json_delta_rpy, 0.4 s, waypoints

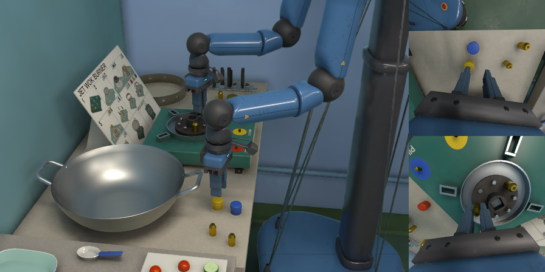R 461 -54 121, 0 0 -100, 51 86 0, 18. L 401 363 84, 0 -1 -100, 33 94 -1, 31. Base. Camera 409 1467 866, 2 -87 -49, -100 -1 -2

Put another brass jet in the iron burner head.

{"right": {"position": {"x": 0.1, "y": 0.2, "z": 0.1}, "grip": 0.00}, "left": {"position": {"x": 17.9, "y": 88.6, "z": -24.8}, "rotation": {"roll": 0.6, "pitch": -0.1, "yaw": -8.4}}, "base": {"forward": -0.1, "left": 0.0, "turn_left": 0.0}}
